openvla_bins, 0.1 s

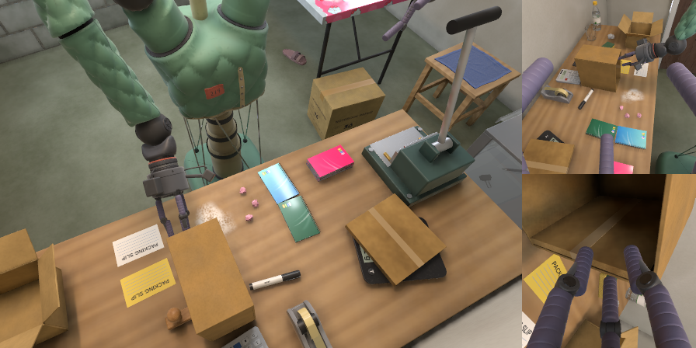R -181 133 694, 25 97 2, 61 -14 -78, 33. L 225 -286 538, -73 67 -13, -67 -74 -2, 102. Camera 819, 0 -53 -85

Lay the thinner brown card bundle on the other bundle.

130 129 128 128 128 128 83 128 128 128 128 128 128 255
